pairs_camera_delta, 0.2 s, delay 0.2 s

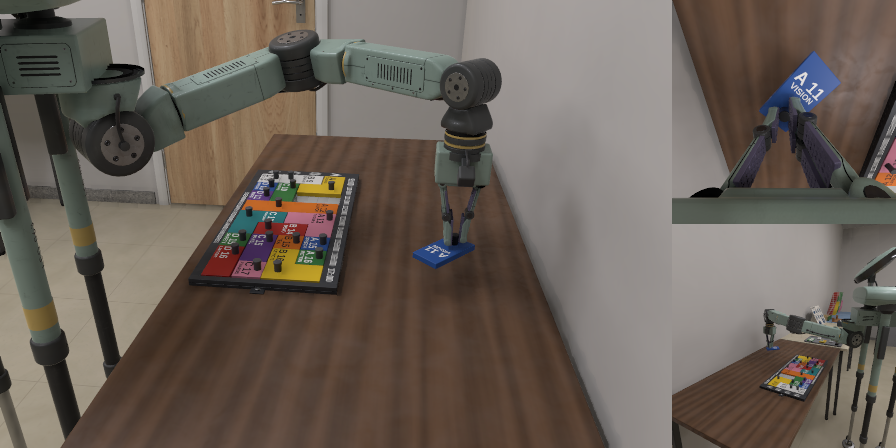R 200 12 955, 0 90 44, -99 -6 12, 12. Base. Camera 517, 1 -90 -44

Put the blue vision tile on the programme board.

position x=-60 y=-30 z=+59 rotation rx=+0.2 ry=-27.3 rz=-12.9 grip=-12 | base forward=+0 left=+0 turn_left=+0.0
